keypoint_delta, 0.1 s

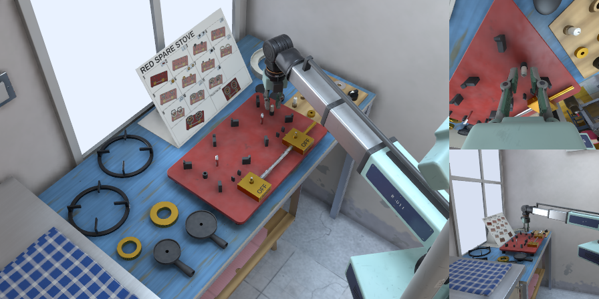R 159 1148 1205, 0 100 -1, 99 0 14, 24. Base. Camera 1241, 0 75 66, 100 0 0

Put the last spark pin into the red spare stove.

R516473515496500498504500502 B500500500
